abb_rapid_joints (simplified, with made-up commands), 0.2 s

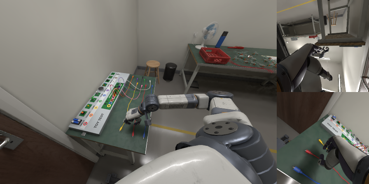R joints 36 63 -62 129 60 -50 5, 382 -146 808, -6 4 -100, 55 83 0, 10, tips 18 29 107, 17 65 108, 7 44 74, -10 40 66, -21 39 60. L joints -41 13 11 53 144 -107 56, 92 277 676, 68 -20 70, -24 85 47, 96, tips 15 12 123, 21 -106 124, 4 -106 125, -13 -107 122, -28 -104 102. Torso joints 661. Base. Head -30 44. Camera 121 -41 1376, 62 -35 -70, -50 -87 0
T_ROB_R: MoveAbsJ [36.1,62.9,-62.4,128.6,60.2,-49.6,5.0], v10, fine, tool0;
T_ROB_R: g_MoveTo 10.1;
T_ROB_R: Set_thumb [17.7,29.3,106.8];
T_ROB_R: Set_index [17.5,65.0,107.7];
T_ROB_R: Set_middle [6.5,43.9,73.9];
T_ROB_R: Set_ring [-9.6,40.2,66.0];
T_ROB_R: Set_little [-21.2,38.8,59.8];
T_ROB_L: MoveAbsJ [-40.8,12.9,11.2,53.1,144.1,-106.7,56.3], v10, fine, tool0;
T_ROB_L: g_MoveTo 96.0;
T_ROB_L: Set_thumb [15.0,12.0,123.1];
T_ROB_L: Set_index [21.1,-105.7,124.2];
T_ROB_L: Set_middle [4.0,-106.2,125.3];
T_ROB_L: Set_ring [-12.5,-106.9,121.5];
T_ROB_L: Set_little [-28.2,-104.4,102.2];
Set_torso [661.3];
Set_base [0.0,0.0,0.0];
Set_head [-29.7,44.5];

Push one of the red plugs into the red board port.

T_ROB_R: MoveAbsJ [34.5,62.9,-63.0,127.7,59.1,-47.9,4.6], v80, fine, tool0;
T_ROB_R: g_MoveTo 9.9;
T_ROB_R: Set_thumb [16.8,28.7,106.2];
T_ROB_R: Set_index [17.0,65.3,107.5];
T_ROB_R: Set_middle [6.5,43.9,74.1];
T_ROB_R: Set_ring [-9.6,40.8,65.1];
T_ROB_R: Set_little [-21.1,38.8,59.9];
T_ROB_L: MoveAbsJ [-40.8,12.9,11.2,53.0,144.1,-106.7,56.3], v10, fine, tool0;
Set_head [-29.6,44.5];
